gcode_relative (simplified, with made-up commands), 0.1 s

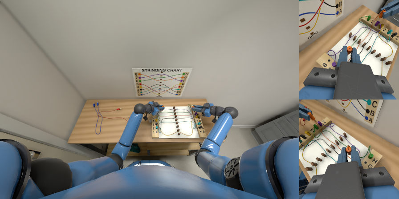R 518 -352 938, 52 63 -58, 77 -64 0, 14. L 524 -100 939, 42 -70 -58, -86 -52 0, 14. Base. Camera 104 -1 1597, 61 -1 -80, -1 -100 0

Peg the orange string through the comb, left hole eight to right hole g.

T1 G91 G1 X6.3 Y-0.4 Z-10.8 A0.0 B0.5 C4.7 S0.0
T2 G91 G1 X10.9 Y-0.2 Z-11.3 A0.0 B0.0 C-4.4 S0.0
